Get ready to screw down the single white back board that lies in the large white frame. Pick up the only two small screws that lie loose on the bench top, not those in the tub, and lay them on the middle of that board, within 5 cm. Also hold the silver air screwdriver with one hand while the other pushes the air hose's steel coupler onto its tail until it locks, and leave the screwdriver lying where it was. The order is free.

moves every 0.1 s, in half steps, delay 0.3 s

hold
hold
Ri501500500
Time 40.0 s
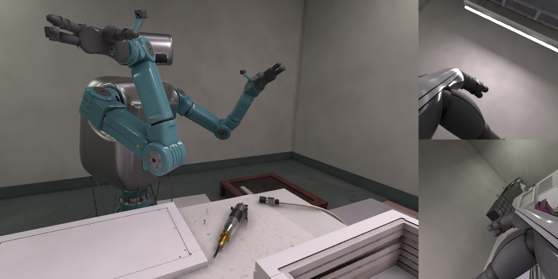C513 R455477349546505411411500454096t515488623i524605624m506606625e471546400 L555485472462501408417543535096t515512623i521394624m504394625e521554554

Ri502500500m501500500
Rm502500500
Rm502500500
hold
Ri501500500
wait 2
R502498501
R510492503494496505500
R525480507486490511500e488504484
R542468512480484517500e479506471
R563462520474478526500e473508465
R585462531467472536500e464510458
R606472543464466546500e454510449
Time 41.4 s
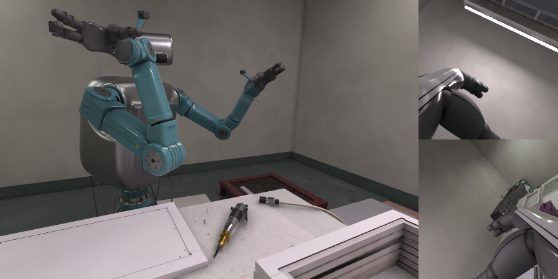C513 R458474350549503413413495451096t515488623i524605624m506606625e470546399 L555485472462501408417543535096t515512623i521394624m504394625e521554554

R626490553461462555500e445508445
R640522563462458566500e438508442
R646562571466454575500e432504441
R643604573472452583500e427498443
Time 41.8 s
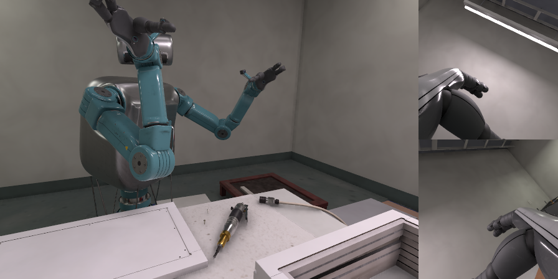C513 R476467357565499424429462441096t515488623i524605624m506606625e463548390 L555485472462501408417543535096t515512623i521394624m504394625e521554554

R629640573477450585500e428492448
R605670574487450588500e432488453
R577690572496452586500e441482460
R543696569503454582500e446478464
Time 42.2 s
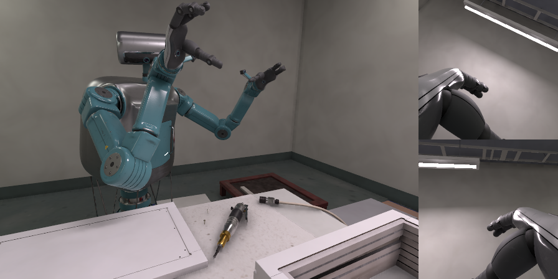C513 R506479372580522445480422441096t515488623i524605624m506606625e450548378 L555485472462501408417543535096t515512623i521394624m504394625e521554554

R509694561510460580500e453478470
R482682553516466575500e459478476
R461664547519472570500e464478479
R445644538520480562500e470480483
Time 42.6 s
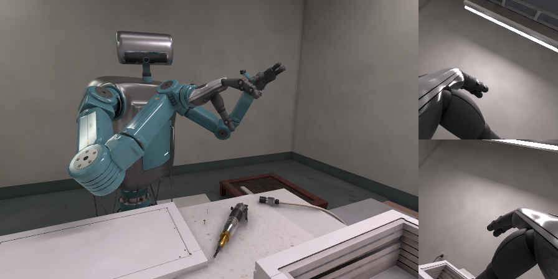C513 R523519388568567468548428450096t515488623i524605624m506606625e437545370 L555485472462501408417543535096t515512623i521394624m504394625e521554554

R440620528517486555500e473482484
R441596523516490546500e479484488
R449572517514494537500e484488491
R459550511511496526500e487492496
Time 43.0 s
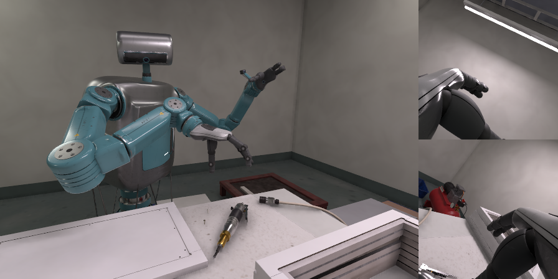C513 R515556399530595488585468458096t515488623i524605624m506606625e429541365 L555485472462501408417543535096t515512623i521394624m504394625e521554554

R475528507506498516500e493494496
hold
R500502500501500502500
R500500500
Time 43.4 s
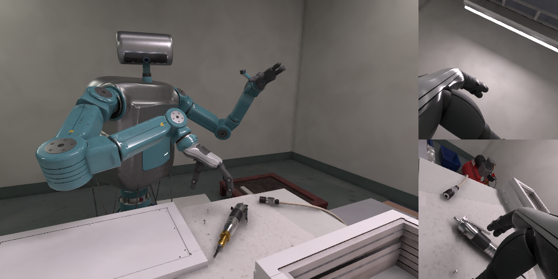C513 R503573403503600499592496461096t515488623i524605624m506606625e425539363 L555485472462501408417543535096t515512623i521394624m504394625e521554554

hold
R500498500
R500500500t500504501i500492501m500495500
R500504500t500510501i500486501m500489500
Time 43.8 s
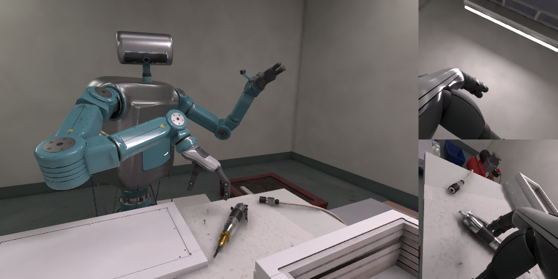C513 R501574403500600500592500461096t515488623i524605624m506606625e425538363 L555485472462501408417543535096t515512623i521394624m504394625e521554554

R502508501t500511501i500486501m500488500
R502510501t500513500i500489500m500488500
R501508502t500512500i500489500m500488500
R499508502t500512500i500489500m500488500
R499508502t500513500i500489500m500488500
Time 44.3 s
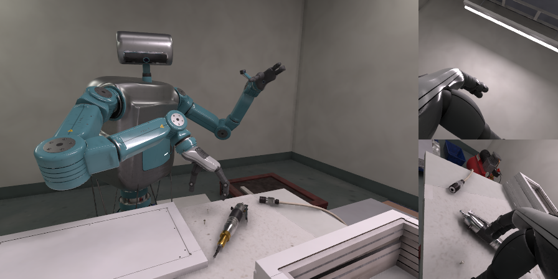C513 R501575403500600500592500461083t515497624i524593626m506597625e425539363 L555485472462501408417543535096t515512623i521394624m504394625e521554554

R500510500t500512500i500488500m500488500
R502510501t500510500i500488500m500488500
R501508502t500509500i500488500m500488500
R499508502t500509500i500494500m500489500
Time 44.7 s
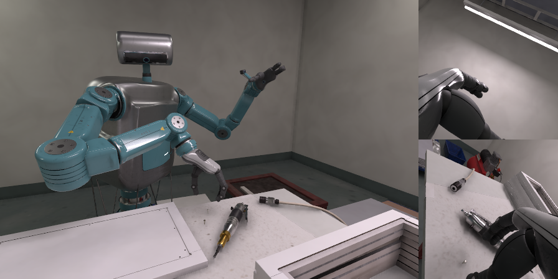C513 R501577404500600500592500461055t515511624i524580626m506582625e425540363 L555485472462501408417543535096t515512623i521394624m504394625e521554554

R499508502t500510500i500495500m500495500
R500508500t500504500m500496500
R502508501t500504500
R499508502t500504499i499497499m500496499
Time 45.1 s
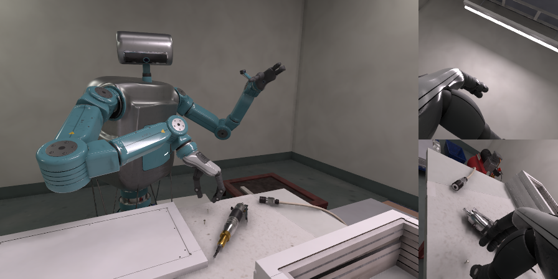C513 R501578404500600500592500461029t515523624i524566626m506568626e425540364 L555485472462501408417543535096t515512623i521394624m504394625e521554554

R499508502t500501500i500500499m500499500
R501508502t500501500
R502508501
R502508501i500501501
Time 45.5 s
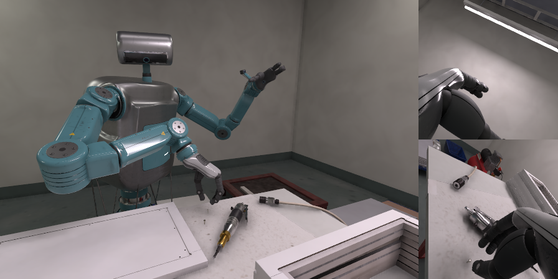C513 R501580404500600500592500461019t515529624i524563626m506564625e425541364 L555485472462501408417543535096t515512623i521394624m504394625e521554554

R500508500
R499510502
R500510500
R500512500
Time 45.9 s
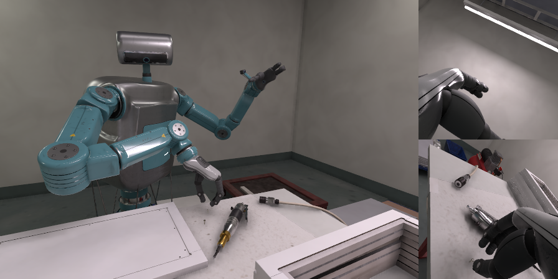C513 R502582404500600500592500461018t515530624i524564625m506563625e425542364 L555485472462501408417543535096t515512623i521394624m504394625e521554554

R500516500
R499520502
R499522502
R500522500
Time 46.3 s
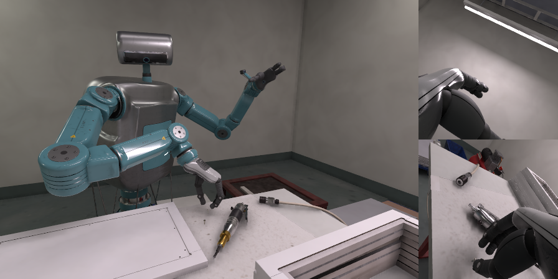C513 R502584405500600500592500461018t515530624i524564626m506563625e424543365 L555485472462501408417543535096t515512623i521394624m504394625e521554554

R500520500
R500516500
R500510500
hold
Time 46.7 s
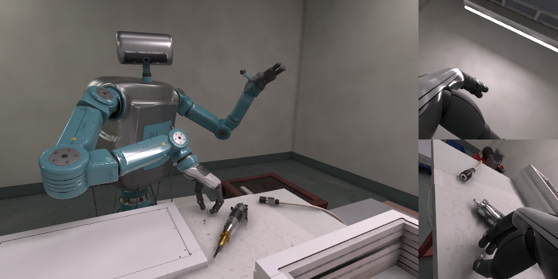C513 R502589405500600500592500461018t515530624i524564626m506563625e424545366 L555485472462501408417543535096t515512623i521394624m504394625e521554554

hold
R499502502
R499500502t500503500i500496500m500497500
R499498502t500505500i500494500m500495500
Rt500505500i500494500m500495500
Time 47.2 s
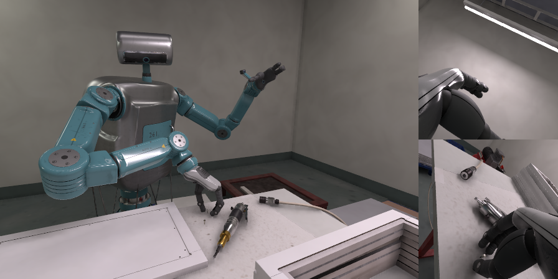C513 R502590405500600500592500461018t515530624i524563626m506563625e423545366 L555485472462501408417543535096t515512623i521394624m504394625e521554554

Rt500505500i500494500m500495500
R500500500t500504500i500494500m500495500
Rt500504500i500493500m500495500
Rt500505500m500494500
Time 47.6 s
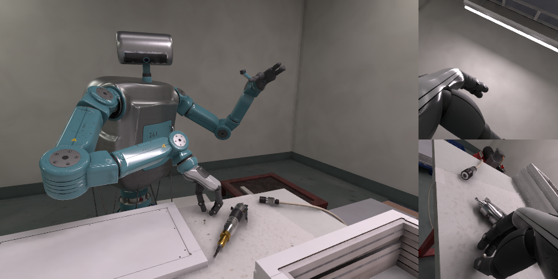C513 R502590405500600500592500461010t515534624i524559626m506559626e424545366 L555485472462501408417543535096t515512623i521394624m504394625e521554554

Rt500505500
R500498500t500505500i500498499
R500492500t500504499i499497499m500497499
R500482500t500505498m500497498
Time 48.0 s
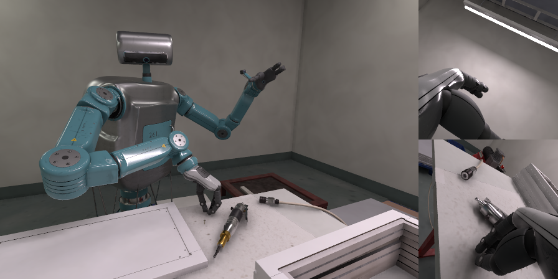C513 R502590405500600500592500461000t515539625i524552626m506553626e424545366 L555485472462501408417543535096t515512623i521394624m504394625e521554554

R500472500
R500464500
R500462500t501504499i499497499
R500464500
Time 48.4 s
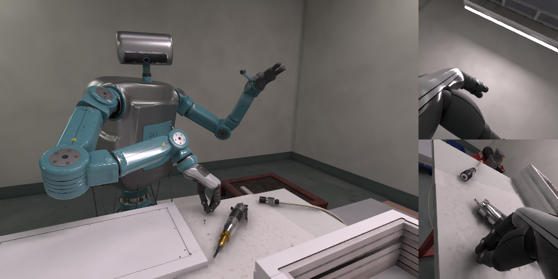C513 R502588405500600500592500461000t515542624i524551626m506549625e424545366 L555485472462501408417543535096t515512623i521394624m504394625e521554554

R500476500
hold
Rt501503499
hold
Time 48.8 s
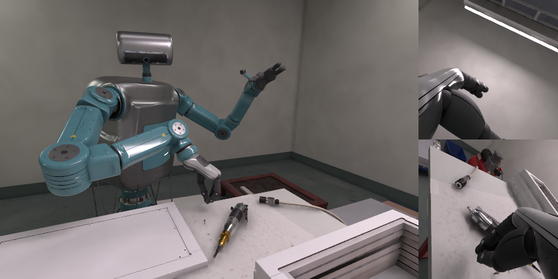C513 R502580405500600500592500461000t515543624i524551626m506549624e425542365 L555485472462501408417543535096t515512623i521394624m504394625e521554554

hold
R489500480500502500500
R474500455500504500500e450470479
R457498431500504500500e422452475
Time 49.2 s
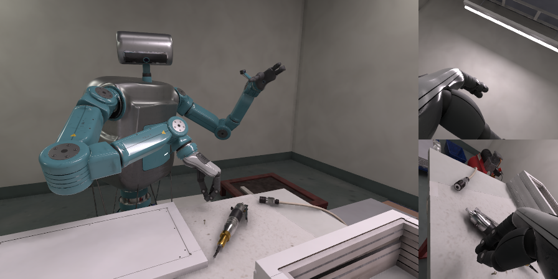C513 R502579405500600500592500461000t515543624i524551626m506549624e426542365 L555485472462501408417543535096t515512623i521394624m504394625e521554554

R449498417500506500500e404442478
R445498409500506500500
R443498409500506500500
R439498409500508500500
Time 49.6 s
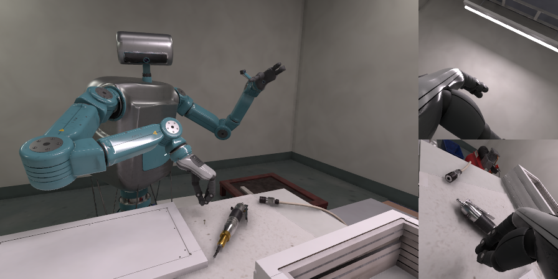C513 R497579397500600500591500459000t515543624i523551626m506549624e416536361 L555485472462501408417543535096t515512623i521394624m504394625e521554554

R433498414500508500500
R422498423500508500500
R413498435500506500500
R407498448500506500500
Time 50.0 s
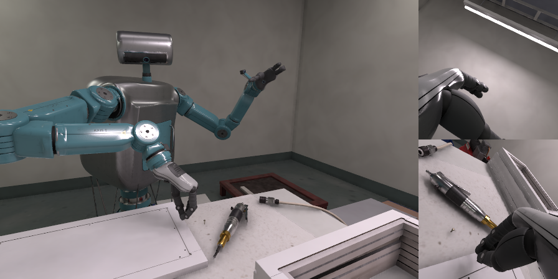C513 R484579377500600500589500455000t515543624i523551626m506549624e395522360 L555485472462501408417543535096t515512623i521394624m504394625e521554554

R401498461500508500500e434416549
R395498474500508500500e435424558
R392498483500508500500e440432564
R393498488502508501500e448438566
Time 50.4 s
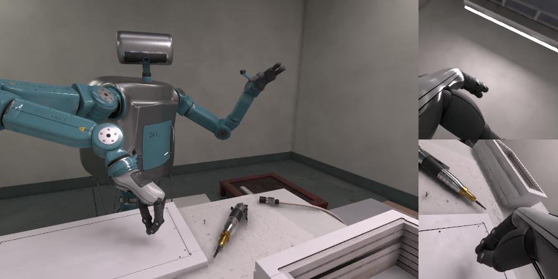C513 R466578363500600500587500450000t515543624i523551626m506549624e378501366 L555485472462500408417543535096t515512623i521394624m504394625e521554554

R398500491502508501500
R417506493
R439514495499504502500
R464522496
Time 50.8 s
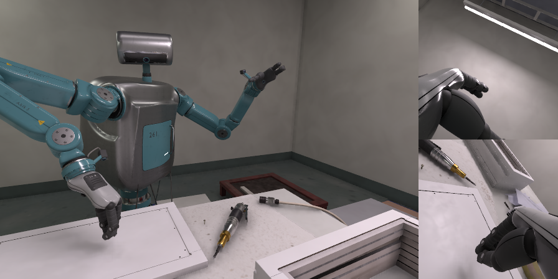C513 R444578359501600500584499445000t515543624i523551626m506549624e365487379 L555485472462501408417543535096t515512623i521394624m504394625e521554554

R484528497
R498530499
R500528500
R500516500t500491502i502510502m501511503
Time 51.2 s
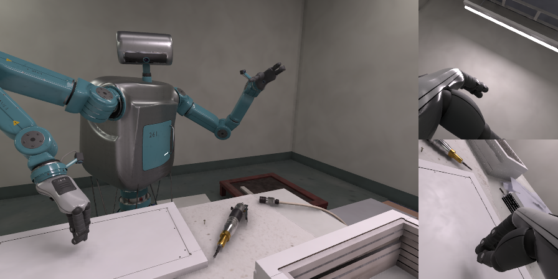C513 R430580357500600500582500443000t515543624i523551626m506549624e359484387 L555485472462501408417543535096t515512623i521394624m504394625e521554554

Rt500470503i504530503m501526504
Rt501463502i501538501m500544501
Rt500463499i500531499m499535499
R500502500i497524495m499522497
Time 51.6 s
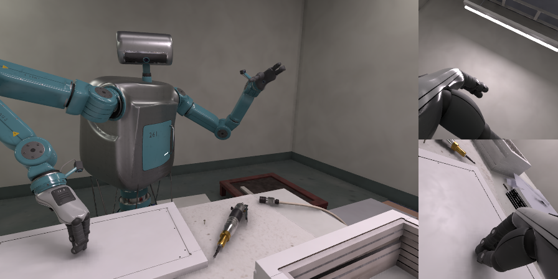C513 R429586357500600500582500443000t515542624i524552626m506550625e358489386 L555485472462501408417543535096t515512623i521394624m504394625e521554554

Ri498511497m500509498
Rt500496499
hold
hold
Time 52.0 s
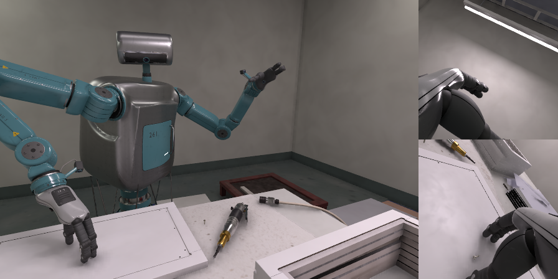C513 R429586357500600500582500443075t515502626i525591627m506592626e358489385 L555485472462501408417543535096t515512623i521394624m504394625e521554554

hold
R500476500
R504454499t500501499i500495500m500497500
R530450503500498500500t500507499i500490500m500491500
R559460505500496500500t500511500i500486500m500488500
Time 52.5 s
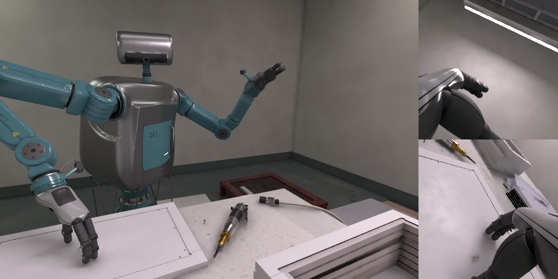C513 R429586357500600500582500443083t515498625i524596625m507596625e358489385 L555485472462501408417543535096t515512623i521394624m504394625e521554554

R585480508500494500500t500513500i500487500m500488500
R602496509500494500500t500513500i500487500m500488500
R609502511501494498500t500511500i500488500m500488500
R609502511501492498500t500510500i500488500m500488500
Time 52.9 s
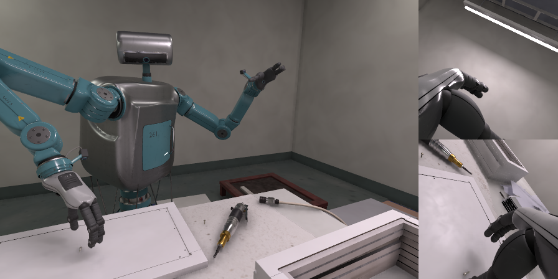C513 R436576358500600500583500444068t515504624i524587625m507588625e362481385 L555485472462501408417543535096t515512623i521394624m504394625e521554554

R607504519500492500500t500510500i500489500m500488500
R604504528500492500500t500509500i500496500m500490500
R600504542499492498500t500509500i500496500m500495500
R593506554499492498500t500499500i500499500m500499500
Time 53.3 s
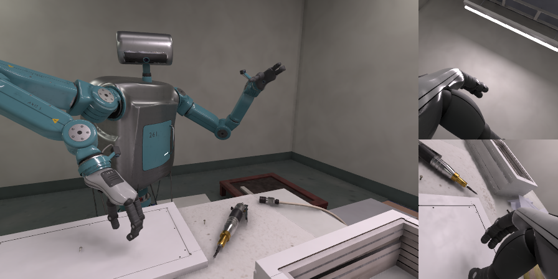C513 R458576360500600500586500448039t515518624i524571625m507574625e373492371 L555485472462501408417543535096t515512623i521394624m504394625e521554554

R585508566498492499500t500503499i500495499m500498499
R578508575500490500500t500503500i500499500m500499500
R571508577500490500500t500504500
R564508575498492499500t500505499i500499500m500498500e588570505
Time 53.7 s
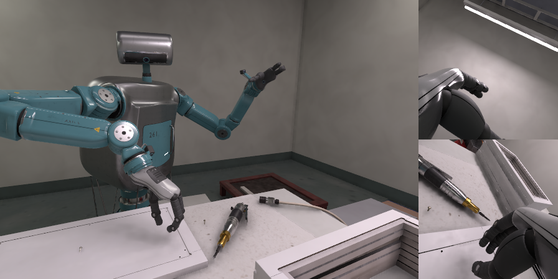C513 R479577369500600500588500453023t515527624i524565625m506565625e388514361 L555485472462501408417543535096t515512623i521394624m504394625e521554554

R549506560498494499500t500499500i500501500m500501500e572548509
R536504542501496498500t500503500i500499500m500499500
R517502521t500499501i500501501m500501501
Rt500502500i500499500m500498500
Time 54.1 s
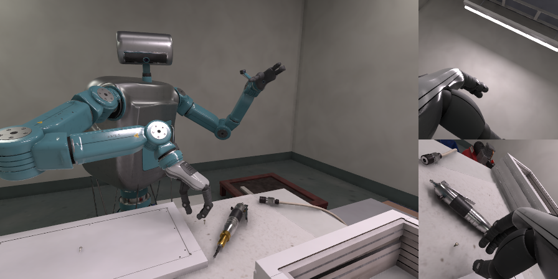C513 R495579384499600500591501459018t515530624i524564625m506564625e407534360 L555485472462501408417543535096t515512623i521394624m504394625e521554554

Rt500499500i500501500m500501500
Ri501500500m500501500
R500502500i500501500m500501500
R499510502
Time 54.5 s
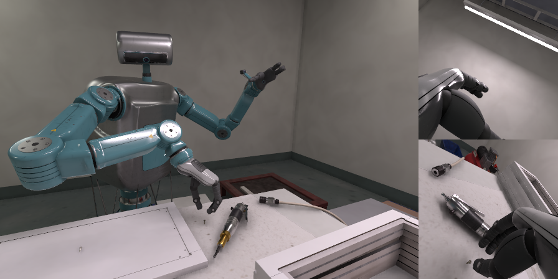C513 R499579390500600500592500461017t515531624i524563625m507563625e414538362 L555485472462501408417543535096t515512623i521394624m504394625e521554554

R499524504
R499532502
R502532501
R500530500
R499528502
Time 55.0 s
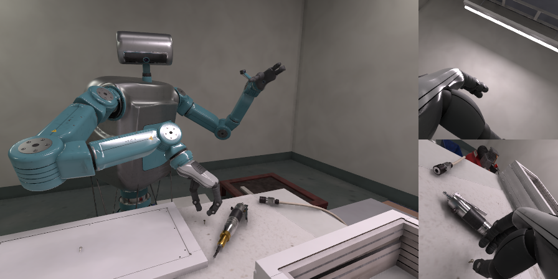C513 R499582390500600500592500461019t515530624i524564625m507564625e413539362 L555485472462501408417543535096t515512623i521394624m504394625e521554554

R499522502
R500512500
hold
hold
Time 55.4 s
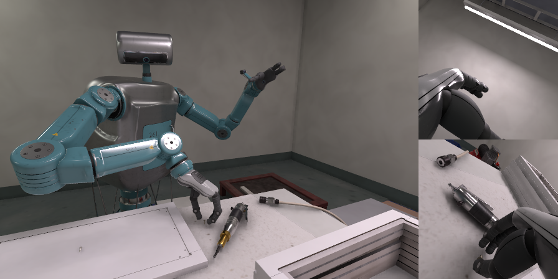C513 R499588391500600500592500461019t515530624i524564625m507564625e413541363 L555485472462501408417543535096t515512623i521394624m504394625e521554554

Rt500504500i500496500m500495500
hold
Rt500504500i500496500m500495500
Rt500504500i500495500m500495500
Rm500495500
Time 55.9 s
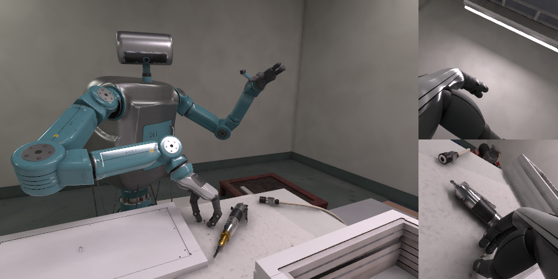C513 R499590391500600500592500461017t515531624i524564625m507563625e413542363 L555485472462501408417543535096t515512623i521394624m504394625e521554554

Rt500503500i500495500m500495500
Rt500504500i500495500m500495500
Ri500495500m500495500
Rt500504500i500495500m500497500
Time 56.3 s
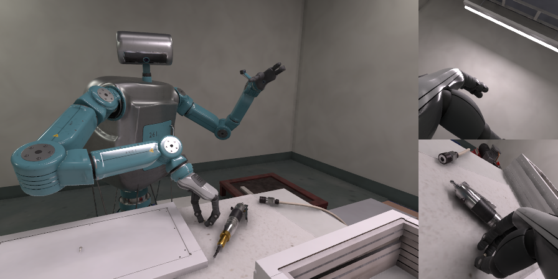C513 R499590391500600500592500461006t515536624i524558625m507556625e413542363 L555485472462501408417543535096t515512623i521394624m504394625e521554554

Rt500504500
R500494500t499500500i500499500
R500486500t500505499i499497499m500497499
R500476500t500506498i499496498m499496498
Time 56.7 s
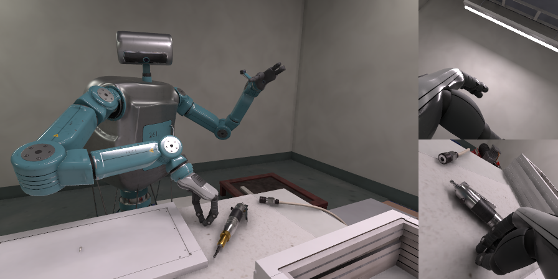C513 R499590391500600500592500461000t516539624i524552626m507551626e413542363 L555485472462501408417543535096t515512623i521394624m504394625e521554554

R500468500
R500464500
R500462500
R500470500
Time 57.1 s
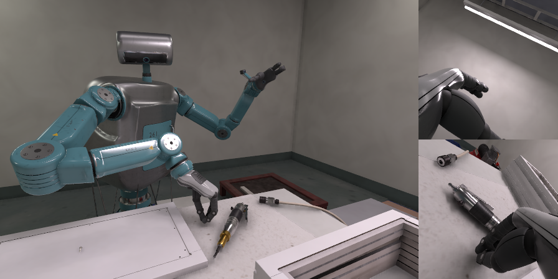C513 R499587391500600500592500461000t515543624i523549625m506549625e413541363 L555485472462501408417543535096t515512623i521394624m504394625e521554554

R499486502
hold
hold
R489500482
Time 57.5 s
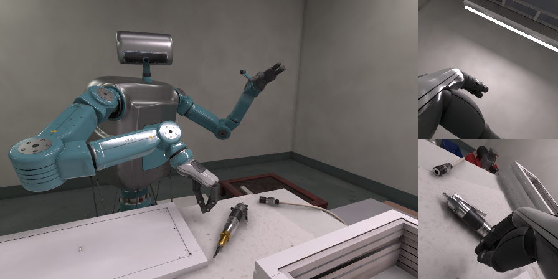C513 R499580391500600500592500461000t515544623i524550625m506548624e414539362 L555485472462501408417543535096t515512623i521394624m504394625e521554554

R473500463500502500500
R454498443500504500500
R443500431500504500500
R436498425500506500500
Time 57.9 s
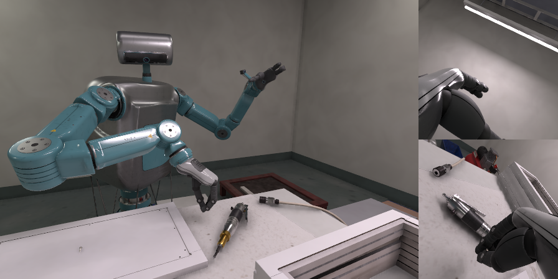C513 R498579389500600500592500461000t515543624i524550625m506548624e412538362 L556485472462501408417543535096t515512623i521394624m504394625e521554554

R432498426500506500500
R425498435500506500500
R416498444500506500500
R408498459500506500500e434398535
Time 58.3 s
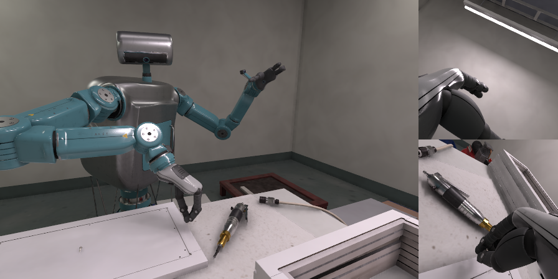C513 R487579376500600500591500458000t515543624i524550625m506548624e396525360 L555485472462501408417543535096t515512623i521394624m504394625e521554554

R404498472499506502500
R400498486
R399500496500504500500
R400498500500506500500
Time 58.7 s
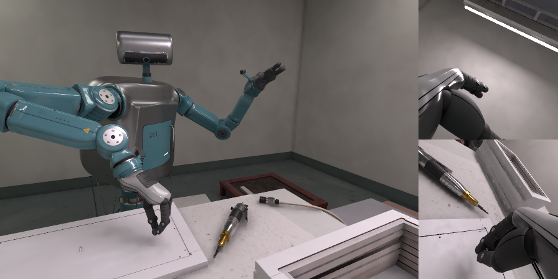C513 R470579364500600500589500454000t515543624i524550625m506548624e381503365 L555485472462500408417543535096t515512623i521394624m504394625e521554554

R405500504502506501500
R424506503
R445512503499502502500
R469520499499502502500
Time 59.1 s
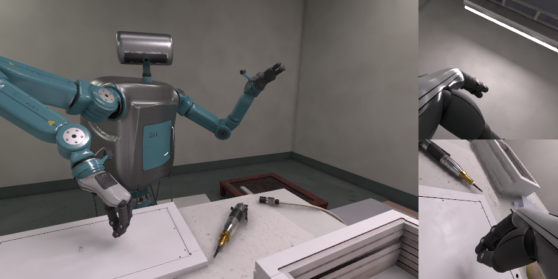C513 R448578362501600499587499450000t515543624i524550625m506548624e369486377 L555485472462501408417543535096t515512623i521394624m504394625e521554554

R487526500
R496530499
R500526500m500500499
R500516500t500492501i501508502m501511502
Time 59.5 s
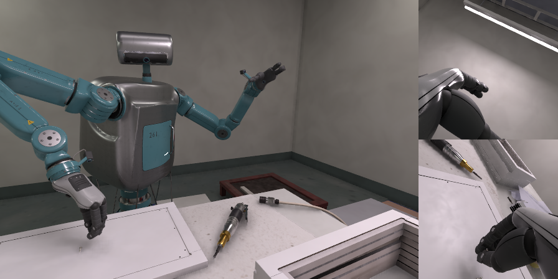C513 R436580362500600500586499449000t515543624i524550625m506548624e362484384 L555485472462501408417543535096t515512623i521394624m504394625e521554554

Rt499471503i502529504m502532504
Rt500458502i501540501m501542502
Rt500462499m500531499
Rt500477498i498525496m499521497
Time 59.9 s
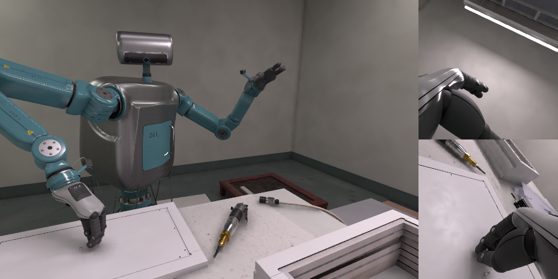C513 R435586362500600500586500448000t515543623i524551625m506550624e361489382 L555485472462501408417543535096t515512623i521394624m504394625e521554554

Ri498511497m499512497
Ri499505499m500506499
hold
Rm500499501
